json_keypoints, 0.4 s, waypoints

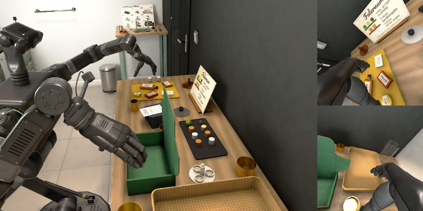R 475 -408 314, 7 23 -97, 96 -28 0, 96, tips 15 -12 123, 21 106 124, 4 106 125, -13 107 122, -28 104 102. L 494 405 179, -15 14 -98, -93 -35 9, 96, tips 15 12 123, 21 -106 124, 4 -106 125, -13 -107 122, -28 -104 102. Base. Camera 577 -878 731, -1 86 -51, 100 -1 -3
{"right": {"points": [466.3, -435.7, 430.1, 419.1, -391.7, 313.4, 530.4, -424.5, 313.7], "thumb": [15.0, -12.0, 123.1], "index": [21.1, 105.6, 124.2], "middle": [4.0, 106.3, 125.3], "ring": [-12.5, 106.7, 121.6], "little": [-28.1, 104.4, 102.2]}, "left": {"points": [511.4, 387.8, 296.2, 439.7, 384.6, 183.9, 547.9, 425.1, 173.5], "thumb": [15.1, 12.0, 123.1], "index": [21.1, -105.6, 124.2], "middle": [4.0, -106.2, 125.3], "ring": [-12.5, -106.9, 121.5], "little": [-28.1, -104.4, 102.2]}, "base": [0.0, 0.0, 0.000]}

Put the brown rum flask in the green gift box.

{"right": {"points": [466.9, -434.7, 429.8, 419.6, -391.1, 313.1, 530.9, -423.8, 313.4]}, "left": {"points": [515.3, 466.3, 277.7, 439.5, 460.7, 168.3, 542.8, 511.8, 155.5]}}
